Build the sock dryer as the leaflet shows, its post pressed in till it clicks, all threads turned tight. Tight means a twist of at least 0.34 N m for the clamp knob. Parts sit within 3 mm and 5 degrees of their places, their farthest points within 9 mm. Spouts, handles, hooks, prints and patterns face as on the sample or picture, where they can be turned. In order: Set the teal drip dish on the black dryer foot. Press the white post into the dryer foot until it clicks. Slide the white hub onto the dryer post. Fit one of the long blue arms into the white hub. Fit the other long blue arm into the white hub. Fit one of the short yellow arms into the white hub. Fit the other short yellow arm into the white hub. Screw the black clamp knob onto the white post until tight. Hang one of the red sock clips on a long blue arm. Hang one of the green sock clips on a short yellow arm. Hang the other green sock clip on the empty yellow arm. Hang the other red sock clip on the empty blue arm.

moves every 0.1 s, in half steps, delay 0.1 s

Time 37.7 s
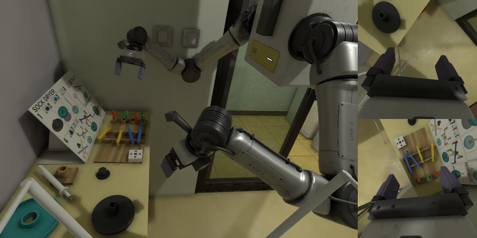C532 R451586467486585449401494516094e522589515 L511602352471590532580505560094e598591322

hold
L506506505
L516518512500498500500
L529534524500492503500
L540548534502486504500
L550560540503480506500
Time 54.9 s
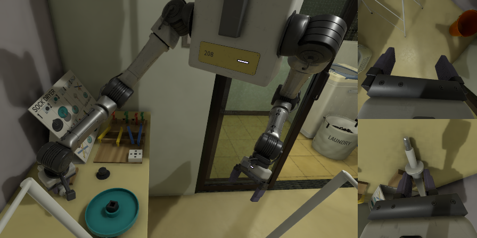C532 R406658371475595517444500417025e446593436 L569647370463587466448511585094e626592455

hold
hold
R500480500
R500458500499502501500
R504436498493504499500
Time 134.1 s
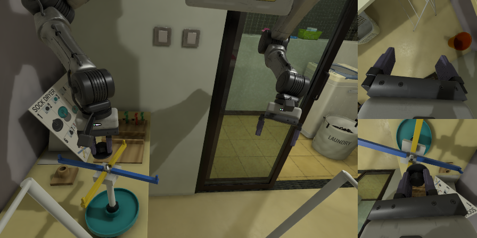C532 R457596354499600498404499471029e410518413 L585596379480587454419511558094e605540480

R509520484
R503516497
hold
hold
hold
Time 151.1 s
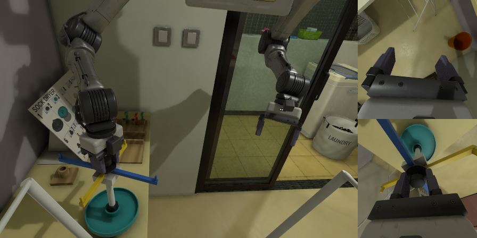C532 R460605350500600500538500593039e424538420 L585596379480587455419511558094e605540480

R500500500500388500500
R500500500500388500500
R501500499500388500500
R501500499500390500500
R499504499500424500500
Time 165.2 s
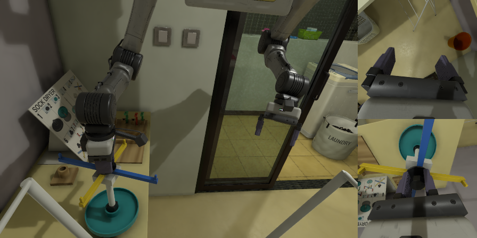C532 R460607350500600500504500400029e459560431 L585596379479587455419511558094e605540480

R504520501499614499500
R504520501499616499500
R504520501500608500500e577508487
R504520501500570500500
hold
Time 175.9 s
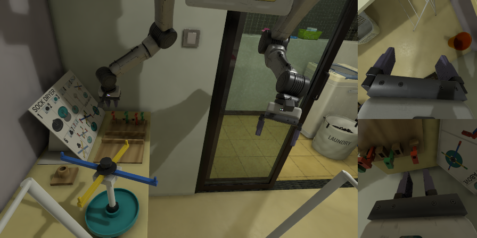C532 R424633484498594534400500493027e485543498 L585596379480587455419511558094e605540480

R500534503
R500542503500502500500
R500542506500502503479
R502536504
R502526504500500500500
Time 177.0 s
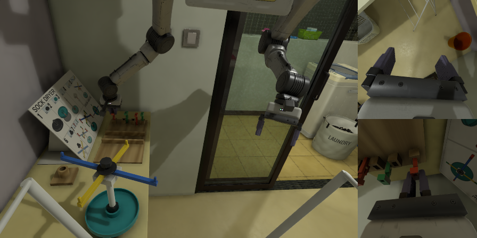C532 R424644486498594534400500494012e483548492 L585596379480587455419511558094e605540480

R500466500
R500456497e508482527
R500456489
R497458465499494499500
R497460438497488500500
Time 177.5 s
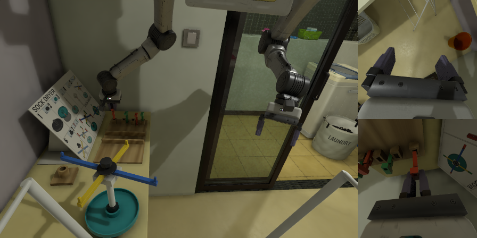C532 R424636485498594534400499494012e485545497 L585596379480587455419511558094e605540480

R496464415497480500500
R496466404496472499500e487506491
R493470398494468500500e478508488
R493472396496466502500e475512483
R494474394497466500500e471516476
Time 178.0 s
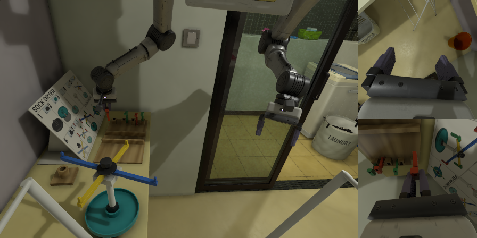C532 R423626463491595530403499474012e483546495 L585596379480587455419511558094e605540480

R494472394497468500500e466516472
R493474396497468500500e465516468
R494474397497468500500e463518463
R493474396499466501500e459518459
R494474394499466501500e456518454
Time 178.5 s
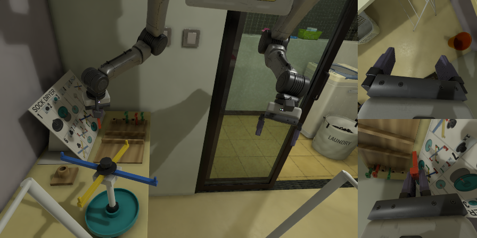C532 R422619434482596523416498446012e474550487 L585596379480587455419511558094e605540480

R494472394499468501500e455518448
R494472397501468501500e455518443
R494472397501468501500e453514438
R495470395501468501500
R495470395501466501500
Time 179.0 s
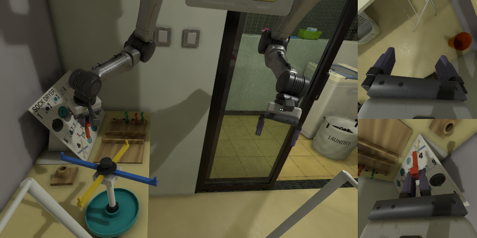C532 R420611406474595517437497423012e462555473 L585596379480587455419511558094e605540480

R497470397501466501500
R497470397504468501500
R497470397504470501500e460502420
R497472402501472501500e464498424
R498476414501476501500e473496429
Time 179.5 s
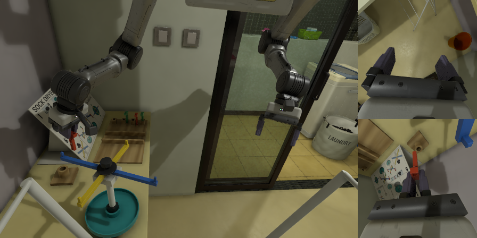C532 R420603378469594511463499407012e452557452 L585596379480587454419511558094e605540480

R501484428501484501500
R500492443500492500500
R500504465500496500500
R501512484
R501512496
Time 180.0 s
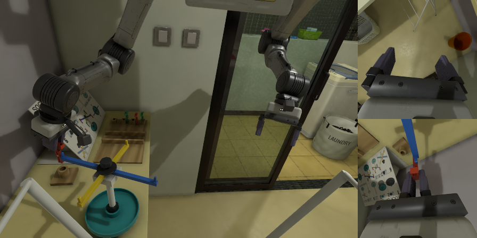C532 R419600360467594508475500403012e449556437 L585596379480587455419511558094e605540480

hold
hold
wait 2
R500502500
R500504500
R500506500
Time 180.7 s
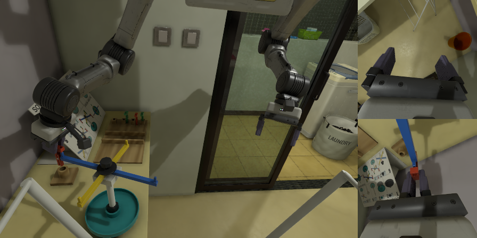C532 R419602360467594508475499403012e449556436 L585596379480587455419511558094e605540480

R500508500
R500508500
R500508500
R499508499
R500510500
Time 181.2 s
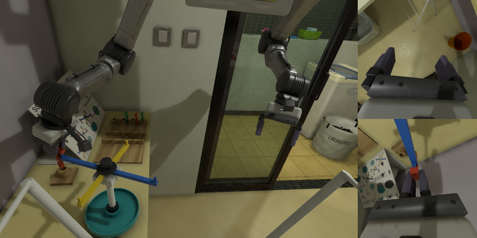C532 R419604360467594508475500403012e449556436 L585596379480587455419511558094e605540480

R500510500
R500512500
R500510500
R500510500
R500508500
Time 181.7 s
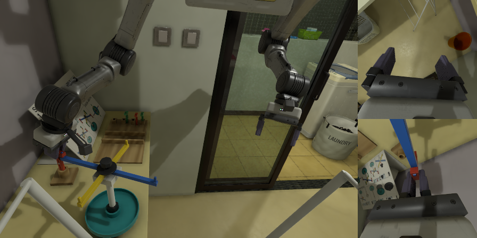C532 R419606360467594508475500403012e450557436 L585596379480587455419511558094e605540480

hold
R500502500
hold
hold
R500502500501500501513
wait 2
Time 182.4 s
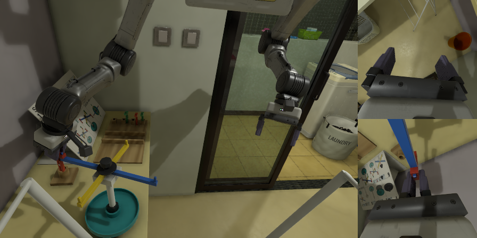C532 R419607359466594508475500403012e450557436 L585596379480587455419511558094e605540480

hold
hold
hold
R500488500
R500472500
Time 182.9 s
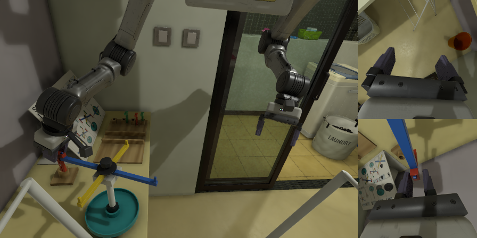C532 R419608359466594509475500403025e450557436 L585596379480587455419511558094e605540480

R499458510499502499500
R501454525499504499503
R504464552500510500500e495498547
R509482582499520499500e507500569
R512498603499530499500e524502584
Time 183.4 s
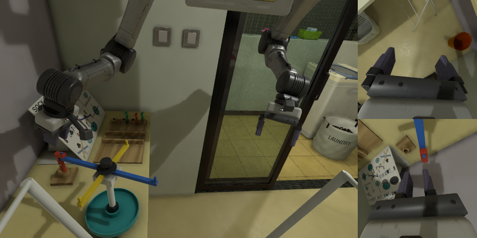C532 R420598367467594509470499405025e449556442 L585596379480587455419511558094e605540480

R513510610499536499500e538502586
R516518610499538499500e548500584
R518522611499538499500e552496583
R519524610499540499500e556494581
R520526608499540499500e559490575
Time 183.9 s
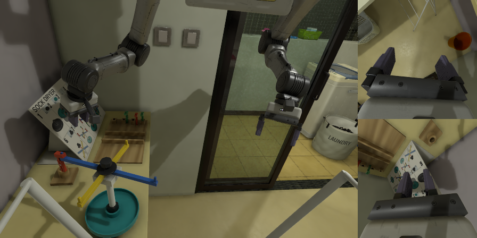C532 R424601397473595517440498420028e459556465 L585596379480587455419511558094e605540480

R522528607499538499500
R523528608499538499500
R525530607499538499500
R526530605500538500500e563478555
R524532604500538500500e559476548
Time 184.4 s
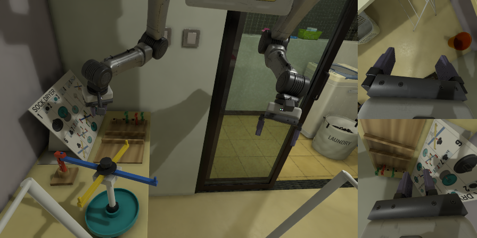C532 R430609426482595524415498447028e477553483 L585596379480587455419511558094e605540480

R524532604501538499500e560476541
R524534604501538499500e558478534
R523534602503538500500e552478529
R522536604503538500500e546480523
R520538602503538500500e540482518
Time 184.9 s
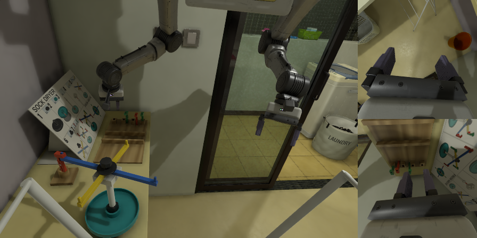C532 R436618454492595530402499480028e492546494 L585596379480587455419511558094e605540480

R520538600504538498500e535486513
R517538597504536498500e524488509
R515538587504528498500
R513534574503520500500
R509530552500512500500
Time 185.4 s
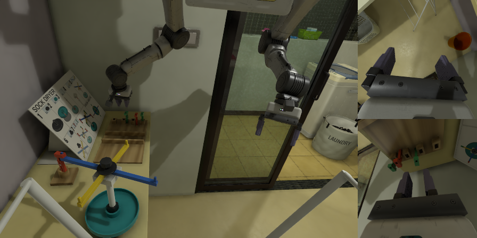C532 R440628480504594533401500511028e500543498 L585596379480587455419511558094e605540480

R506524532
R502516515
R500506506
hold
R500500500
hold
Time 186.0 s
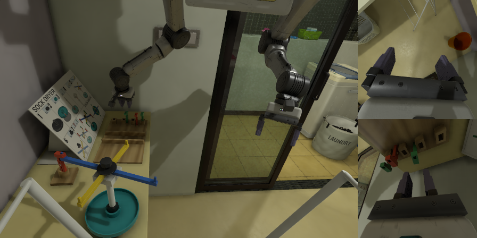C532 R441633486505594533401500514028e500542498 L585596379480587455419511558094e605540480

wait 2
R499516501
R500534503501502499500
R502542504
R500542506500500500478
R500536506
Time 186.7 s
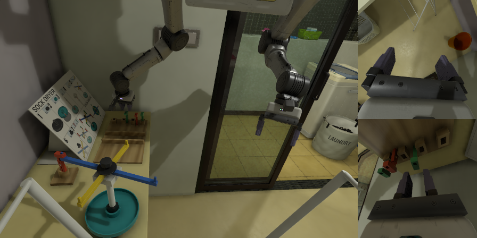C532 R441639487506594534401500515028e499545495 L585596379480587455419511558094e605540480

R500526503
R500512500
Re496498504
hold
hold
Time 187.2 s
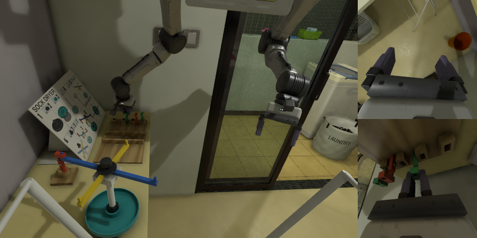C532 R442644487505594533401500515013e496547493 L585596379480587455419511558094e605540480

R500500500
hold
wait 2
R500482500
R500462500
R501448496
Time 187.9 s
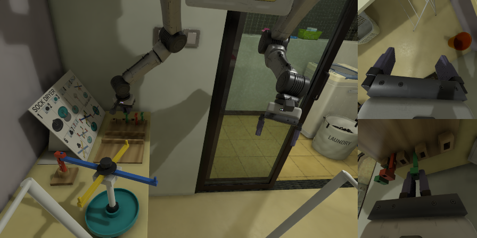C532 R441642487505594534401500515012e497546494 L585596379480587455419511558094e605540480

R502444483500498500500
R504442457497490497500
R504440433494480495500e505486515
R504446425491472495500e496488516
R502456426490466493500e489492512
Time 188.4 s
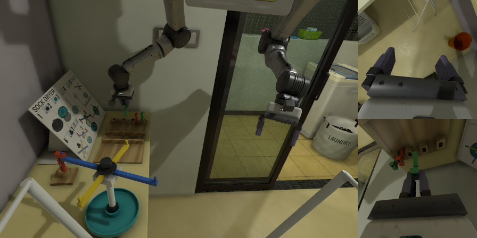C532 R442626477504595531400502504012e501542499 L585596379480587455419511558094e605540480

R503462429490464493500e483494509
R500464429490464493500
R501468431490464493500
R501468431488464495500
R503470429490464496500
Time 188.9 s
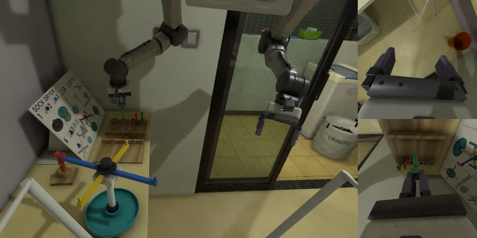C532 R443616458500597523405507471012e497540501 L585596379480587455419511558094e605540480

R500470429491462498500e460506499
R498472428493462496500e455508496
R498472428493464496500e456510492
R500474426491464498500
R498476428491464498500
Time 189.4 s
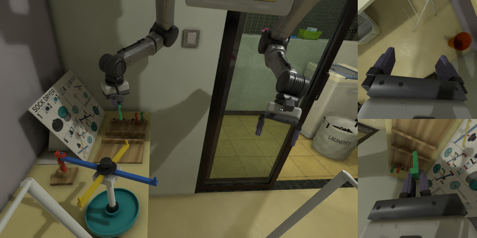C532 R443608439496599515420506440012e487542500 L585596379480587455419511558094e605540480

R498476428491462498500
R498476425493462499500
R498476425493464499500e445514471
R497478427493464499500
R497478427494462500500
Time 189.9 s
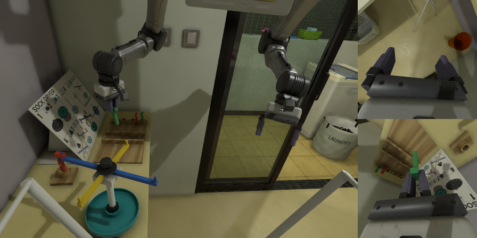C532 R443602419494600506446502416012e475546493 L585596379480587455419511558094e605540480

R498480425494462500500
R497480424493464502500
R497482427493464502500
R497482427493462502500
R495482425494462503500e445506447
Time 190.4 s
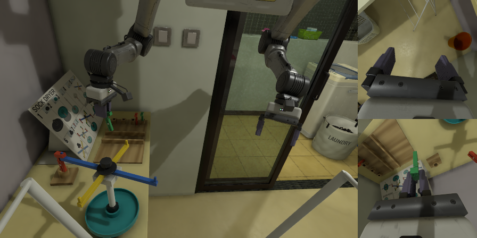C532 R442596399492600498478496402012e461550482 L585596379480587455419511558094e605540480

R494482424494462503500e447504443
R495484422494462503500e452504440
R497484424494464503500
R497484424496464504500
R497486424496462504500
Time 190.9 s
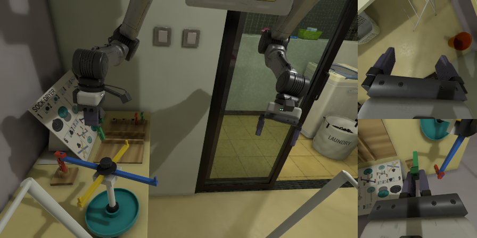C532 R441592378491599490514492401012e448552466 L585596379480587455419511558094e605540480

R497486424495462506500
R497486424495462506500
R497488424495464506500
R497488424495464506500
R497488424496462507500
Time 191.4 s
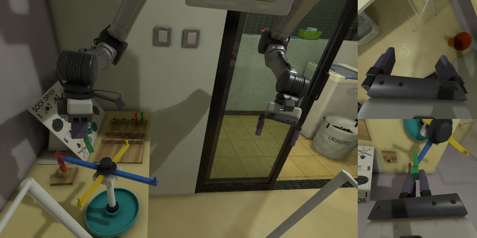C532 R441589357490598483547489413012e440551448 L585596379480587455419511558094e605540480

R498490422496462507500
R501490422496464507500
R499492424495464509500
R501492422495464509500
R502494423495464509500
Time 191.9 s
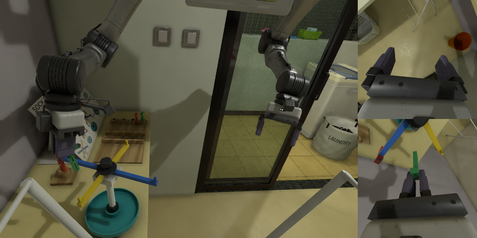C532 R440586336490596476575491435012e436549430 L585596379480587455419511558094e605540480

R506496422496464510500
R512504424496464510500
R519510428496464510500
R530524446496468507500
R538540467497474506500
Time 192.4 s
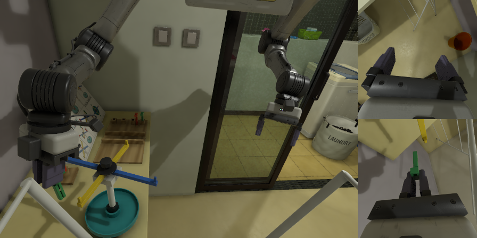C532 R444587316491595469593497463012e437545413 L585596379480587455419511558094e605540480

R538552494497482506500
R532556510499490504500
R518548513499494501500
R506532505
R501516501
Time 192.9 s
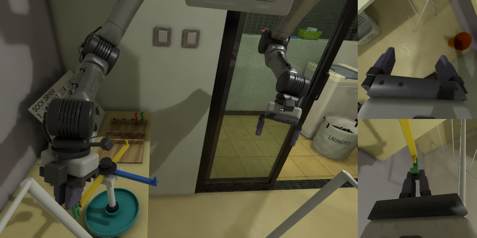C532 R451600316491594466597500476012e442548411 L585596379480587455419511558094e605540480

hold
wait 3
R500502500
R500506500
R500508500
R500508500
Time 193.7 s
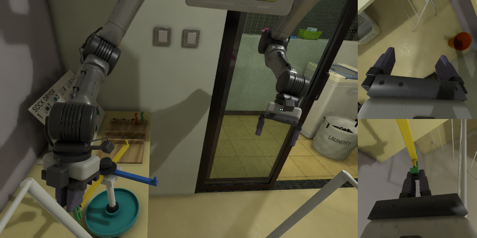C532 R452602316492594466597500475012e443548411 L585596379480587455419511558094e605540480

R500508500
R500508500
R500508500
R500510500
R500512500
